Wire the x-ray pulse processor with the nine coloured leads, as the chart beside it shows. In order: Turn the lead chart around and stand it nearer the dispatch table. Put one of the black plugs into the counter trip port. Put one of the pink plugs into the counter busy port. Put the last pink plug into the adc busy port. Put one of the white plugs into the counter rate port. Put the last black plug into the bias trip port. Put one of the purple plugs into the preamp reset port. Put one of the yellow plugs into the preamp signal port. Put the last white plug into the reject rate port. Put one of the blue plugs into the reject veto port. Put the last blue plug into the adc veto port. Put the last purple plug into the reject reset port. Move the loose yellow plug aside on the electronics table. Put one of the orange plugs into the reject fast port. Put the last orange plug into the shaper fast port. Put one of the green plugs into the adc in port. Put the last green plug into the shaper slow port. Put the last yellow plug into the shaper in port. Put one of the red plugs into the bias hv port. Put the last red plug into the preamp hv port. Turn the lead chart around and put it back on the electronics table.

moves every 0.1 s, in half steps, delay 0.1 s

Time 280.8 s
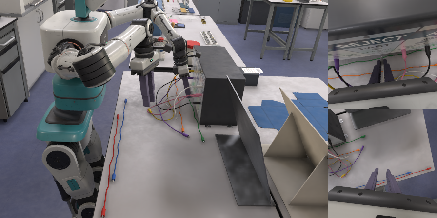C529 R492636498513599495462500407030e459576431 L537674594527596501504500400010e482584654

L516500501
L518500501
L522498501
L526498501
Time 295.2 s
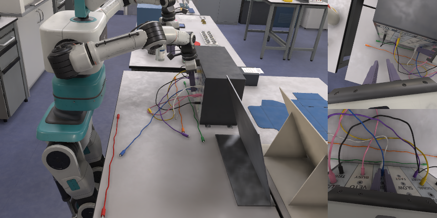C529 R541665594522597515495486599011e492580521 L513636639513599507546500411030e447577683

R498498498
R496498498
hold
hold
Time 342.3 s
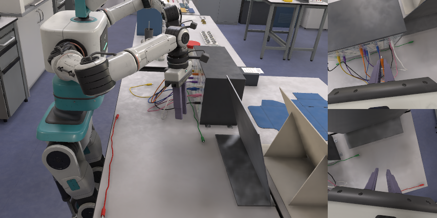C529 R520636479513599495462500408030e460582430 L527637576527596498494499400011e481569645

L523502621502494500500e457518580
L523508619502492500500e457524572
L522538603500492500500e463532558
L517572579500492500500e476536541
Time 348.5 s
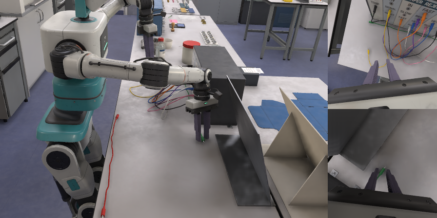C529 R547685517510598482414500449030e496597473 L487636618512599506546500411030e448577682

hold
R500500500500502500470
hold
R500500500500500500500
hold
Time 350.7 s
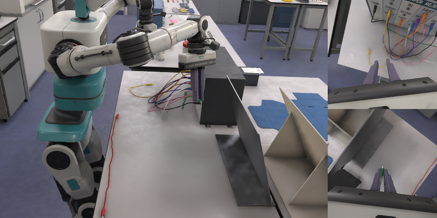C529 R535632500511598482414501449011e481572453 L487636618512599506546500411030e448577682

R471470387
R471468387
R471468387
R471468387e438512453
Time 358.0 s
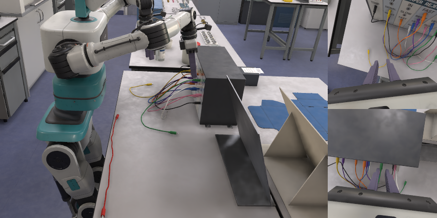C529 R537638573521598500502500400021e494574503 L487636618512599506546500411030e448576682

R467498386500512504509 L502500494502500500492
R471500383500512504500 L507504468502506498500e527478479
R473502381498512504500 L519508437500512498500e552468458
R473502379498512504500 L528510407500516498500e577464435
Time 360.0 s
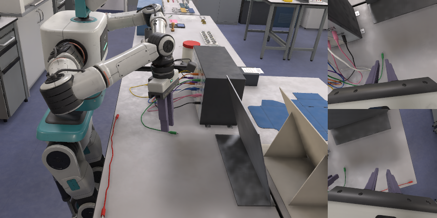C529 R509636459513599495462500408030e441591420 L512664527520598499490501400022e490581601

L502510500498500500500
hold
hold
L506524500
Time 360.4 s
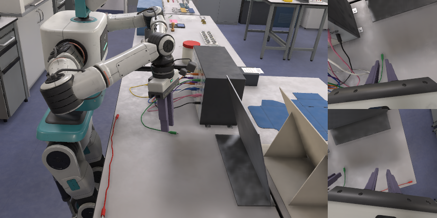C529 R509636459513599495462500408030e441591420 L513668527521598498490500400022e491583601

L512548499
L514562499
L514564499
L512552499
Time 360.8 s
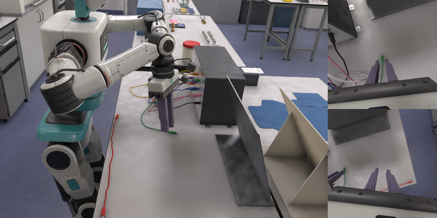C529 R509636459513599494462500408030e442591420 L515677527520598498490500400022e491589599

L508536498
L504518500e498502492
Le498494494
hold
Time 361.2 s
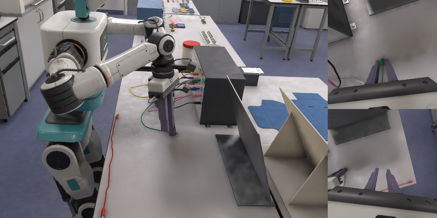C529 R509636459513599494462500408030e442591420 L517685527520598498490500400022e491593598

L500500500500500500478
hold
hold
hold
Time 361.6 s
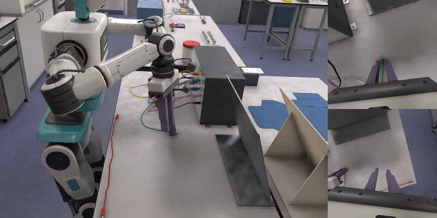C529 R509636459513599494462500408030e442591420 L517685527520598498490500400012e491593598

hold
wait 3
L494470500
L490438502
L494410502500498500500
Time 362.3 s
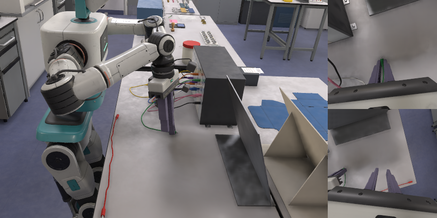C529 R509636459513599495462500408030e442591420 L516683527521598498490500401011e491592598

L498392500500496500500
L498384500e490440508
L500382504502496500500e486438507
L503384514e485442515
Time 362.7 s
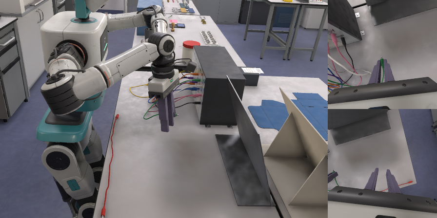C529 R509636459513599495462500408030e442591420 L515660527521598498492500400011e490580601

L507396532500496502500e487450531
L515428569500496502500
L522464599500496500500
L525488613500496500500
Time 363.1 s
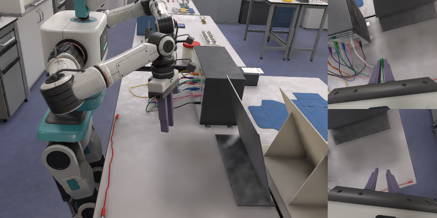C529 R509636459513599495462500408030e442591420 L517638535521598499495500400011e487569610

L525498619502496502500e490498602
L525502619502496502500e484500597
L527500617502496500500e478506595
L527502617502496500500e474512591
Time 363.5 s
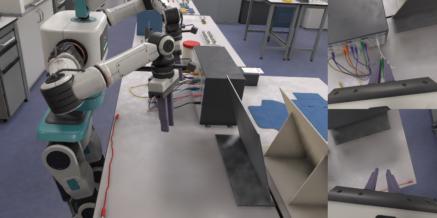C529 R509636459513599495462500408030e441590420 L523637561521598499497499400011e485569633

L525500617502496500500e468514587
L525500617502496500500e465514581
L525502617502496500500e461516574
L525508615502496500500e461522568
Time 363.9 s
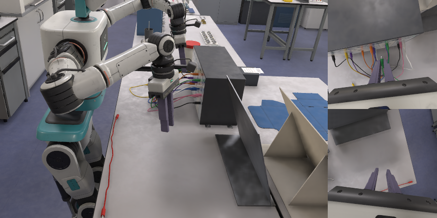C529 R509636459513599495462500408030e441590420 L528637587521598500500500400011e478572653

L523520609500496500500e463526560
L517552577500496500500e476528541
L512580541502496500500
L513576513
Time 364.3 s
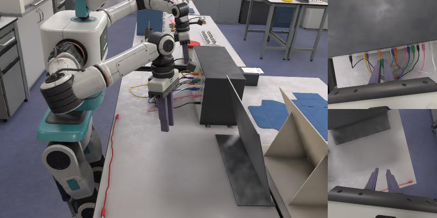C529 R509636459513599495462500408030e441590420 L533643609521598500503499400011e470578666

L518552503
L512526501
hold
hold
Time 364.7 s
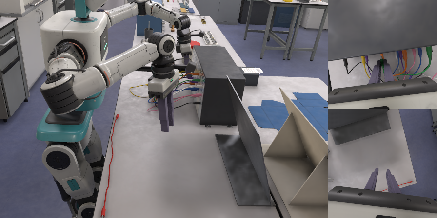C529 R509636459513599495462500408030e442591420 L536655611521598501504500400011e472583666

hold
hold
L506500498
L512500499
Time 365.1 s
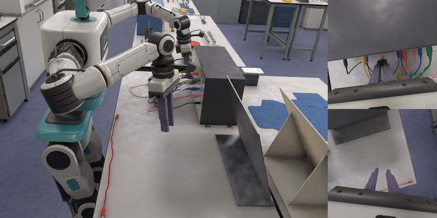C529 R509636459513599494462500408030e442591420 L536655611521598501504500400011e472583666

L516502499
L520502499
L522500501
L526500501
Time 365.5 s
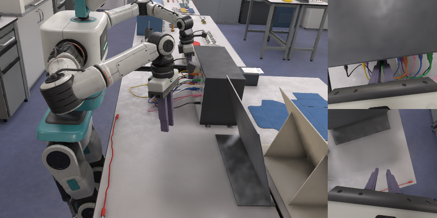C529 R508636459513599494462500408030e442591420 L539655611520598501504500400011e474583664

L526500501
L526500501
L514500501
L506500500
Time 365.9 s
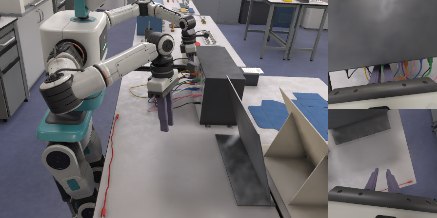C529 R508636459513599494462500408030e442591420 L541655611519598501504501400011e475584663

L500500500
L494500498
hold
hold
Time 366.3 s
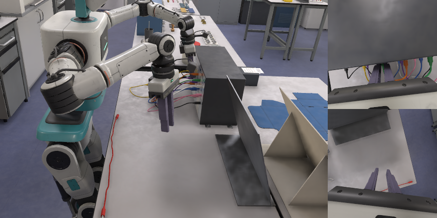C529 R509636459513599494462500408030e442591420 L541655611521598501504500400011e474584664

hold
L494500498500500502510
hold
hold
hold
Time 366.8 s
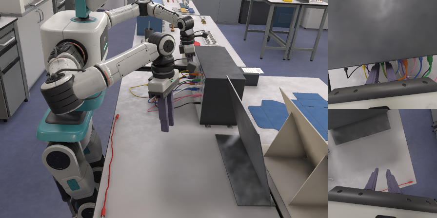C529 R509636459513599494462500408030e442591420 L540655611521598501504500400021e474584664

hold
hold
L494468502
L488434503500498500500e486468505
L471418513498494500500e475460513
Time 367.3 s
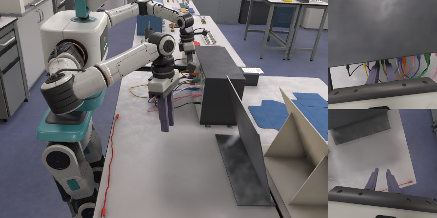C529 R509636459513599494462500408030e442591420 L539650611521598501504500400021e474583664

L449422528500490504500
L422450547500490504500
L401482560500490504500
L393498567500490504500
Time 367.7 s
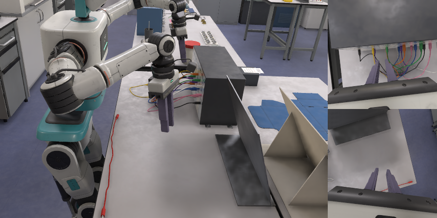C529 R509636459513599495462500408030e441590420 L526637619519598502511500401021e465576671

L391504567500490504500
L393516565500490506500
L397534562500488506500
L412564554500488506500
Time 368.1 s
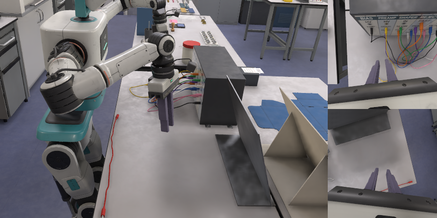C529 R509636459513599495462500408030e441590420 L502639633517598503519499402021e444583686

L426588545500490506500
L436598537500490506500
L447594534500492504500
L465578523500494502500
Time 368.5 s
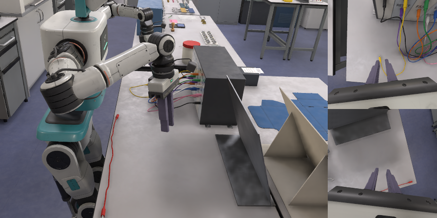C529 R509636459513599495462500408030e441590420 L487658643514599503527500404021e425595692

L484558511
L494532504
hold
hold
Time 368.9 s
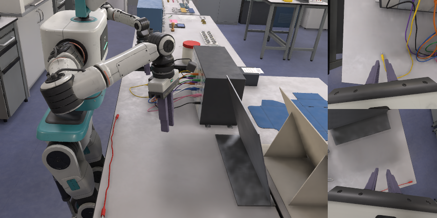C529 R509636459513599495462500408030e441590420 L483668645514599504529500404021e418599693

hold
L504524502
L508550502500502500500
L508564502500504500500
L508564500500504500500
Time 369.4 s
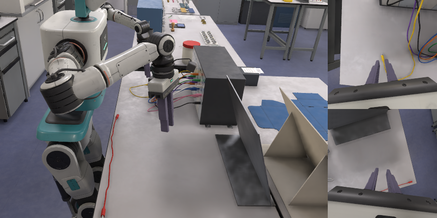C529 R509636459513599494462500408030e441590420 L484674645513599504528500404021e419600693

L506552500
L504536500
L502518500
hold
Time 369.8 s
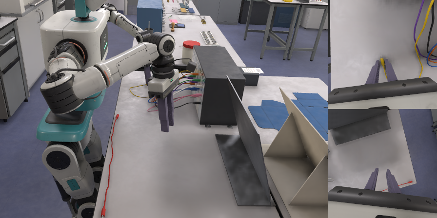C529 R509636459513599494462500408030e442590420 L485685646513599503526500404021e423600693

L500502500500500500479
hold
hold
hold
hold
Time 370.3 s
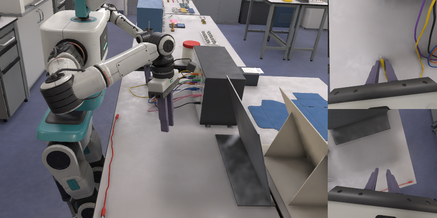C529 R509636459513599495462500408030e441590420 L485686646513599504526500404018e423600693

hold
hold
hold
hold
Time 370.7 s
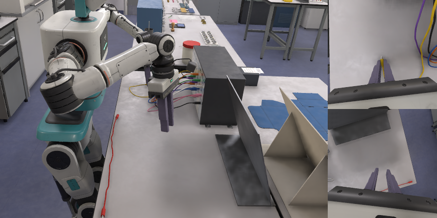C529 R509636459513599495462500408030e441590420 L485686646513599504526500404010e423600693

L498472500
L496440496
L504412490500504500500
L517396487500506500500
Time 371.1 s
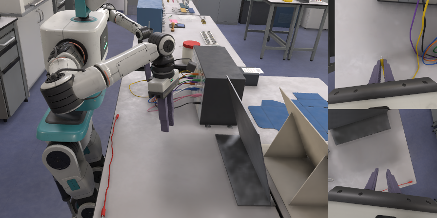C529 R509636459513599494462500408030e442590420 L485677645514599503526500403010e421600693

L523390483500508500500
L527388483502508502500
L531388479502508502500
L537396472500508500500e561454485
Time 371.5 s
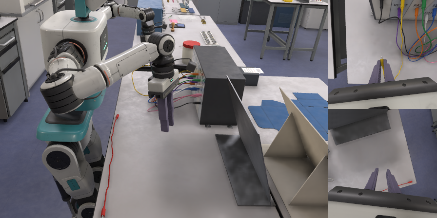C529 R509636459513599494462500408030e442590420 L490652641514599503520500402010e426596692

L556420454500510500500
L575448439500510500500
L587476428500508500500
L591492424498508498500
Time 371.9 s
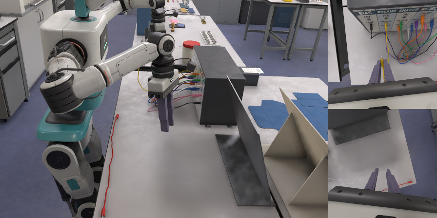C529 R509636459513599494462500408030e441590420 L504637630513599502514501401011e444586687

L591500424498508498500e589474438
L593504428500508498500e583476431
L592516444500508498500
L586530462498508498500
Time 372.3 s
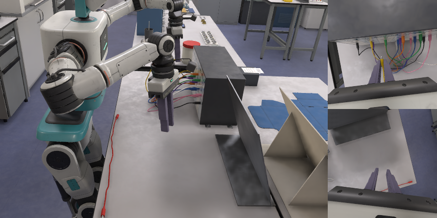C529 R509636459513599494462500408030e442590420 L524637614512599502507501400011e465579672

L565538483
L540536498500502496500
L520522503
L506508502
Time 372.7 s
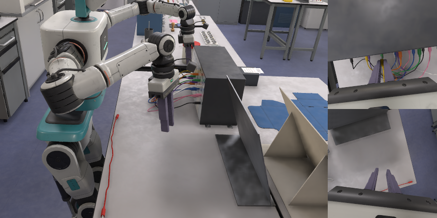C529 R509636459513599494462500408030e442590420 L536645611513599501504500400011e474582664

hold
hold
L506502500
L512502499
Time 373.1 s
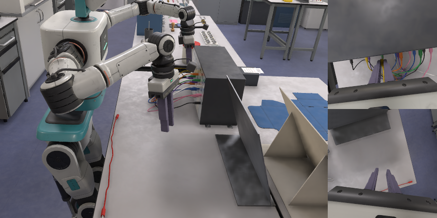C529 R509636459513599494462500408030e441590420 L536645611514599501504500400011e474583664

L516500499
L520500501
L522500501
L526500501
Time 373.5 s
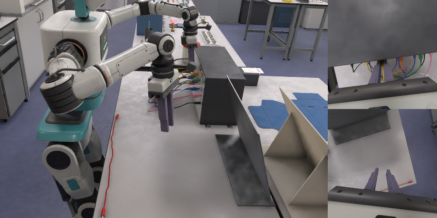C529 R508636459513599494462500408030e442590420 L539645611513599501504500400011e476583662

L526502501
L526502501
L512502501
L506502500
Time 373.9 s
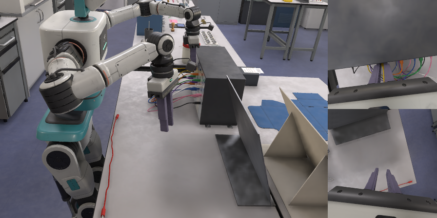C529 R508636459513599494462500408030e441590420 L541645611512599501504500400011e477583660

L500502500
L494500500
L494500500
hold
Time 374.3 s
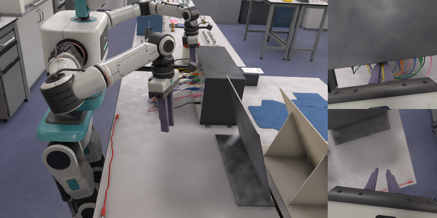C529 R509636459513599494462500408030e441590420 L541645611515599501504500400011e476583662

L494500500
hold
L494500500500500502510
hold
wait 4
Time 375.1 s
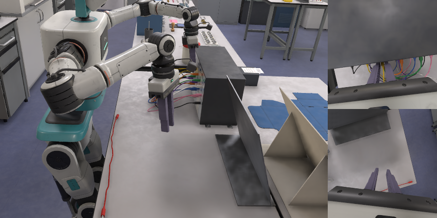C529 R509636459513599494462500408030e442590420 L540645611514599501504500400021e476583662

hold
hold
hold
L486474499500502500500e494482502
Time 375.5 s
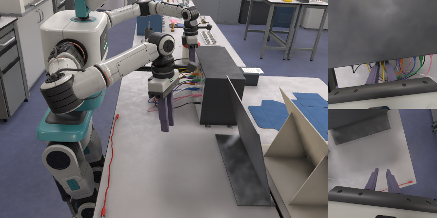C529 R509636459513599494462500408030e441590420 L540645611514599501505500400021e476583662

L470450495500506502500e488472505
L439456473500514508500e488476505
L412478450499522514500
L403492432501526516500
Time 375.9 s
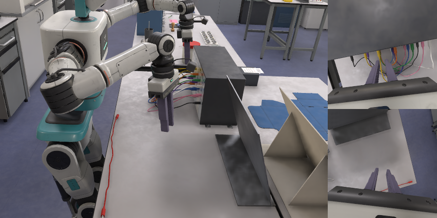C529 R509636459513599494462500408030e442590420 L530637607510599499497500400021e474579663

L403496422503528514516
L403500418503528514500
L403502418503528516500e524484457
L403502418503528516500e526480447
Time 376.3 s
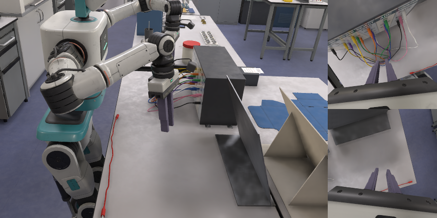C529 R509636459513599494462500408030e442590420 L509637590500600501476501403030e477577659

L405500420503526516500
L405504420503526516500
L407514420505528514500
L413534426505528514500
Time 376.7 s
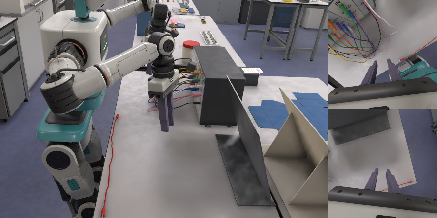C529 R509636459513599494462500408030e442590420 L488637572490599506456501410037e483574645

L419556432505526514500
L424572441507526514500e528528411
L430580447507526512500
L434580449506526510500
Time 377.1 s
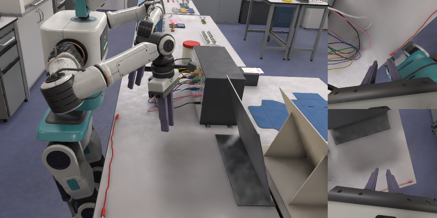C529 R509636459513599494462500408030e442590420 L470650558482597515438501421037e490577625

L442576455506522508500
L457564472504514506500
L474550489502508504500
L490528498
